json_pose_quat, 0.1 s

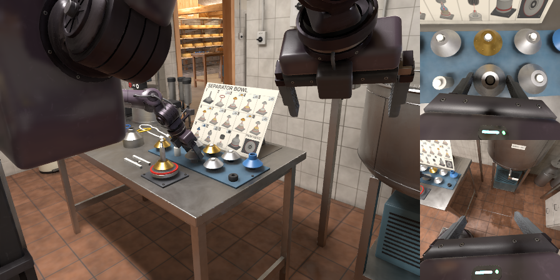R 272 -420 1154, 66 15 -73, 30 -95 8, 110. L 600 251 808, 51 -6 -86, -13 -99 0, 74. Base. Camera -118 -564 1250, 66 67 -34, 70 -71 -4
{"right": {"position": [0.272, -0.420, 1.154], "rotation": [0.018, -0.917, -0.157, -0.365], "gripper": 0.110}, "left": {"position": [0.600, 0.251, 0.808], "rotation": [0.016, 0.962, -0.064, 0.264], "gripper": 0.074}, "base": [0.000, 0.000, 0.000]}

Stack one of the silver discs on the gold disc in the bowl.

{"right": {"rotation": [0.018, -0.918, -0.157, -0.365]}, "left": {"position": [0.596, 0.251, 0.839], "rotation": [0.016, 0.962, -0.065, 0.263], "gripper": 0.070}}
